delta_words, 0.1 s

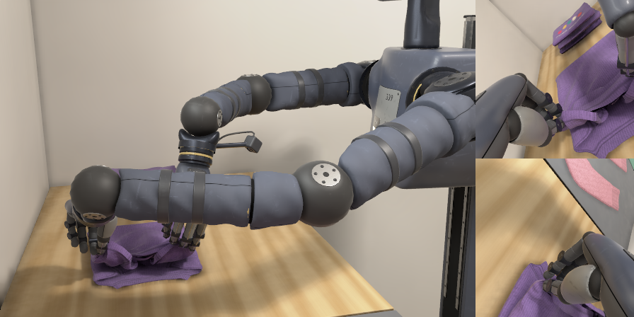R -93 365 911, -27 93 23, 13 27 -95, 0, tips 16 39 125, 22 53 126, 4 47 125, -13 47 122, -27 49 110. L -242 361 881, -17 93 32, 26 35 -90, 0, tips 15 -45 123, 23 -54 127, 4 -45 124, -13 -47 122, -27 -49 109. Base. Camera 1226, 0 23 97, 100 2 0

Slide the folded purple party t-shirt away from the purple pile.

R down 1 near 1t501519493i499489496m501496498r500501500l500500500 L down 1 near 1 tipaway 1 open 1t504473485i496523490m501506497r500500500l500499500 B500500500
